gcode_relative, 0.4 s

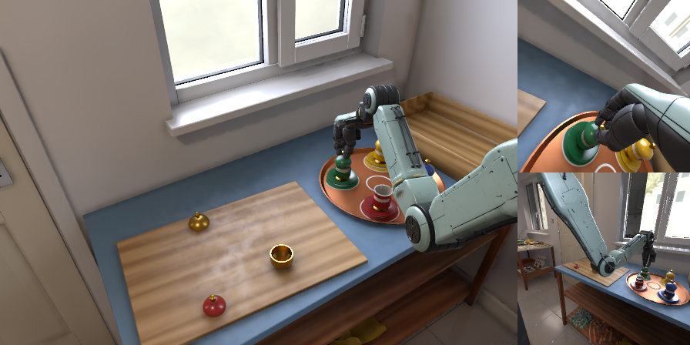R 675 -224 874, 0 0 -100, 95 -31 0, 8, tips 20 41 149, 31 67 151, 8 68 150, -14 50 73. Base. Camera -27 502 1543, 69 -41 -60, -54 -84 -4

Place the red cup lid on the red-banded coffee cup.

G91 G1 X-4.8 Y13.5 Z28.7 A0.0 B0.0 C1.0 S29.3
M100 (thumb) -0.1 -9.8 0.0
M100 (index) -0.1 12.4 -0.1
M100 (middle) 0.0 11.7 -0.1
M100 (ring) 0.0 -1.0 5.1
